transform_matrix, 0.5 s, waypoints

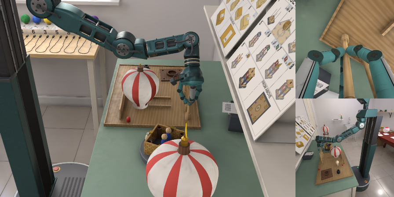R 649 -101 99, 0 0 -100, -8 100 0, 5, tips 0 -8 151, 10 6 152, -11 6 151. Base. Camera 504 -1227 838, -2 84 -54, 100 3 1
matrix: -0.997 -0.077 0.002 0.649 -0.077 0.997 -0.003 -0.101 -0.001 -0.003 -1.000 0.099; gripper: 0.005; thumb: 0.000 -0.008 0.151; index: 0.010 0.006 0.152; middle: -0.011 0.006 0.151
base: 0.000 0.000 0.000

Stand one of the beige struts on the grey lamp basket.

matrix: -0.993 -0.117 -0.005 0.631 -0.118 0.993 0.004 -0.169 0.004 0.005 -1.000 0.162; gripper: 0.011; thumb: 0.000 0.010 0.140; index: -0.015 -0.008 0.133; middle: 0.013 -0.007 0.133
